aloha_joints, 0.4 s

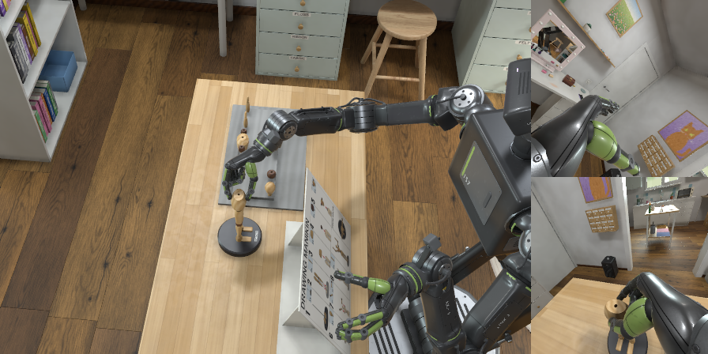R joints 52 31 -31 78 55 -57 50, 676 -177 208, 19 68 -70, 97 -26 0, 20, tips 14 21 124, 15 68 125, 7 45 63, -11 43 56, -22 42 51. L joints 44 26 -9 127 -14 -83 113, 555 305 486, 98 -22 2, -22 -97 -9, 96, tips 15 12 123, 21 -106 124, 4 -106 125, -13 -107 122, -28 -104 102. Torso joints 474. Base. Camera 839 824 1599, -14 -60 -79, -98 20 3
[0.766, 0.448, -0.166, 2.219, -0.237, -1.451, 1.970, 1.00, 0.015, 0.012, 0.123, 0.021, -0.106, 0.124, 0.004, -0.106, 0.125, -0.013, -0.107, 0.122, -0.028, -0.104, 0.102, 0.906, 0.540, -0.533, 1.354, 0.958, -1.003, 0.875, 0.21, 0.014, 0.021, 0.124, 0.015, 0.068, 0.125, 0.007, 0.045, 0.063, -0.011, 0.043, 0.056, -0.022, 0.042, 0.051, 0.474, 0.000, 0.000, 0.000]

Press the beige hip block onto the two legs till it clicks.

[0.766, 0.448, -0.166, 2.219, -0.237, -1.450, 1.970, 1.00, 0.015, 0.012, 0.123, 0.021, -0.106, 0.124, 0.004, -0.106, 0.125, -0.013, -0.107, 0.122, -0.028, -0.104, 0.102, 0.897, 0.535, -0.534, 1.344, 0.964, -0.993, 0.862, 0.05, 0.015, 0.036, 0.121, 0.017, 0.054, 0.121, 0.007, 0.045, 0.063, -0.011, 0.043, 0.056, -0.022, 0.042, 0.051, 0.474, 0.000, 0.000, 0.000]
